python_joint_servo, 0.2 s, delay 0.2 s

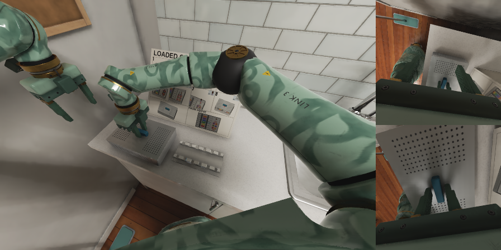R joints 102 -8 -104 68 -107 93 -9, 470 95 73, 0 0 -100, 82 -57 0, 28. L joints 100 45 -80 93 140 -130 -30, 509 253 190, 0 1 -100, 82 -57 -1, 78. Torso joints 344. Base. Head -13 50. Camera 139 -17 466, 63 -14 -77, -22 -97 0
right.servo_j([1.780, -0.142, -1.820, 1.188, -1.874, 1.630, -0.149])
right.gripper.move(0.028)
left.servo_j([1.751, 0.785, -1.394, 1.623, 2.441, -2.261, -0.516])
left.gripper.move(0.078)
torso.move(0.344)
base.move(0.000, 0.000, 0.000)
head.move(-0.225, 0.874)

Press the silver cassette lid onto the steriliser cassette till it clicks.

right.servo_j([1.911, -0.101, -1.761, 1.294, -1.825, 1.720, -0.133])
head.move(-0.223, 0.874)
